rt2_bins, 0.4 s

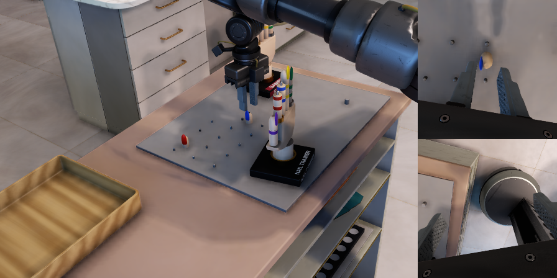R 400 -221 260, 0 0 -100, -68 -73 0, 110. L 599 245 67, 0 0 -100, 18 -98 0, 27. Camera -331 851 708, 74 -38 -56, -51 -86 -8

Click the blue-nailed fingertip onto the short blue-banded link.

0 128 128 128 128 128 128 0 128 128 99 128 128 130 192
